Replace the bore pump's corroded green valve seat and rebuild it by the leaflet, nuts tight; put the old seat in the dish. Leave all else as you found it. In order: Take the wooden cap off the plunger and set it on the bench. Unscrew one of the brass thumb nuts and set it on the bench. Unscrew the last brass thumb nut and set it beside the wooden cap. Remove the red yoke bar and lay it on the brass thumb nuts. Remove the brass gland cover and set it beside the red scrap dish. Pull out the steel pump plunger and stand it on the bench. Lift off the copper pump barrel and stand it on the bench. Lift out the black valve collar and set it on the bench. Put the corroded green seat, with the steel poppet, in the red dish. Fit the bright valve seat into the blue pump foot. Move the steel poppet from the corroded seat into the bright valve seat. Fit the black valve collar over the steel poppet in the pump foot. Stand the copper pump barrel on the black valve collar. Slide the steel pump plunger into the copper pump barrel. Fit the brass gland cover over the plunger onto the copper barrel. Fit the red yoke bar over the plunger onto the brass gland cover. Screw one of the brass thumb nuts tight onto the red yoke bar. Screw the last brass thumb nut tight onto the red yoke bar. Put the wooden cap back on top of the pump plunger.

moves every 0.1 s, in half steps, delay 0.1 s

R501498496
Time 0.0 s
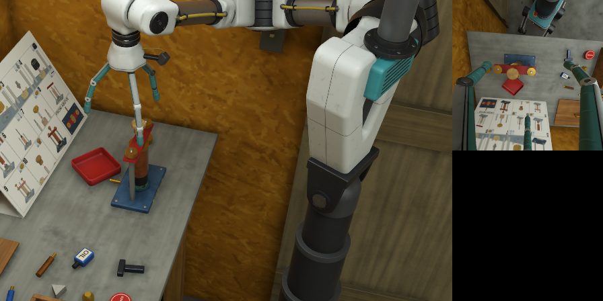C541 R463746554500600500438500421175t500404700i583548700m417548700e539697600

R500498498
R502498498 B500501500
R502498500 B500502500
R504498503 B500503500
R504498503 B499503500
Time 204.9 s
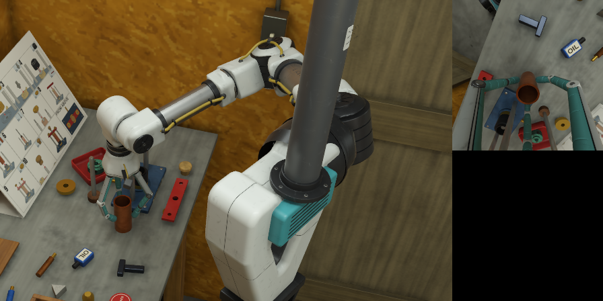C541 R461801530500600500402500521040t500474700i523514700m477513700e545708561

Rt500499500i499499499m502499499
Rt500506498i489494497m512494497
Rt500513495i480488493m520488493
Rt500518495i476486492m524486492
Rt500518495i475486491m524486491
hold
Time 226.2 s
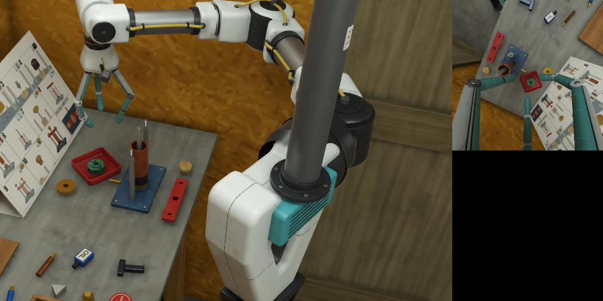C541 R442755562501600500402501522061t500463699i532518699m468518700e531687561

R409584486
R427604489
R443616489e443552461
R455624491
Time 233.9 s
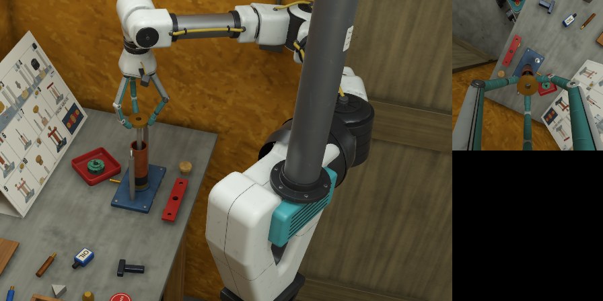C541 R467757565500600500402500521043t500472699i525514699m476514699e559688567

R501508496
R501508496
R501508496
R501508496
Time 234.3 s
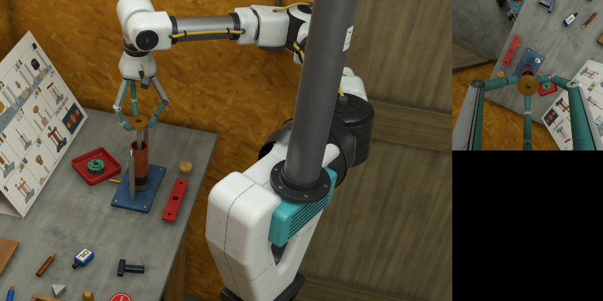C541 R467759565500600500402500521043t500472699i525514699m476514699e559689567

R501506496
hold
hold
hold
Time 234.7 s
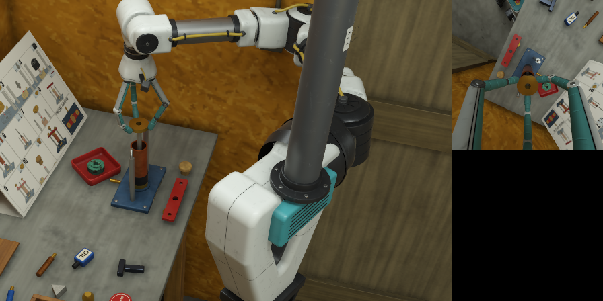C541 R468760565500600500402500521043t500472699i525514699m476514699e559690567

R500510498
R500524498e506508499
R501542496e504512499
R501552496
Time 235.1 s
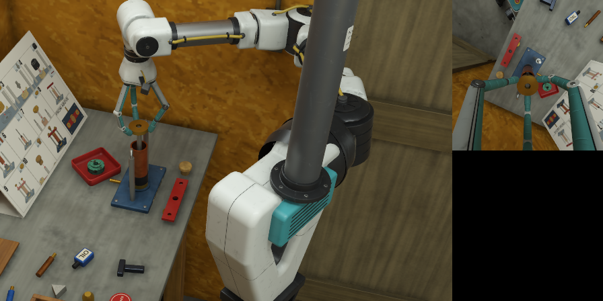C541 R467764565500600500402500521043t500472699i525514699m476514699e559691567

R501552496
R500544498
R500526498
hold
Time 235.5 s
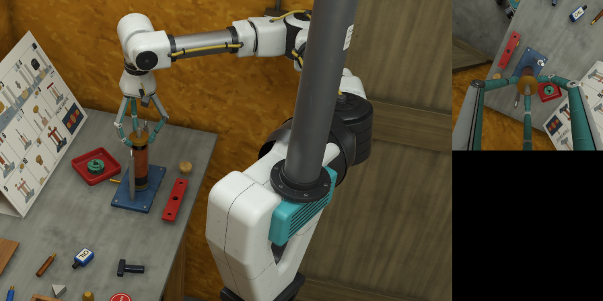C541 R468772565500600500402500522043t500472699i525514699m476514699e559694566

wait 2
R501496496
hold
R501498496
R501502496
R501506496
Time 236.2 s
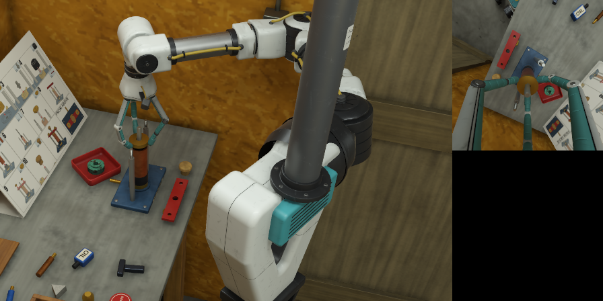C541 R468773565500600500402500521043t500472699i525514699m476514699e559694566

R501508496
R501508496
R501508496
R501506496
